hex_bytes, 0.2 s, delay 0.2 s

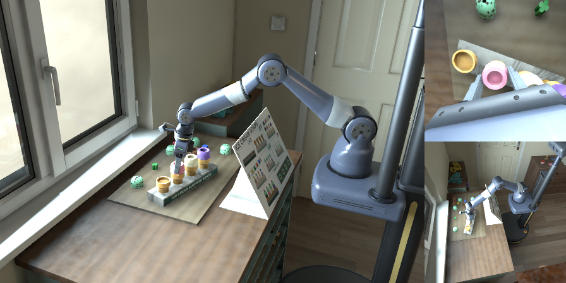R -118 781 1377, -17 98 1, 4 0 100, 55. Base. Camera 900, 1 44 90, 100 -2 0

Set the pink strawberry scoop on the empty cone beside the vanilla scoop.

800800800800800800893800800800
